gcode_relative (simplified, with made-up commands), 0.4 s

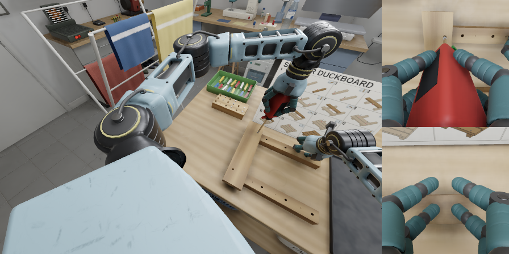R 635 81 52, 43 23 -88, 47 -88 0, 14, tips 19 -15 131, 19 15 131, -19 15 131, -19 -15 131. L 534 234 201, -1 0 -100, 49 -87 0, 16, tips 21 16 129, 19 -17 130, -19 -17 130, -19 18 130. Base. Head 60 52. Camera 86 66 554, 31 54 -78, 87 -50 0

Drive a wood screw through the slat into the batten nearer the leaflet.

T1 G91 G1 X0.0 Y0.0 Z0.0 A0.0 B0.0 C0.0 S14.0
T2 G91 G1 X0.1 Y0.2 Z-1.5 A0.0 B0.0 C0.0 S1.6
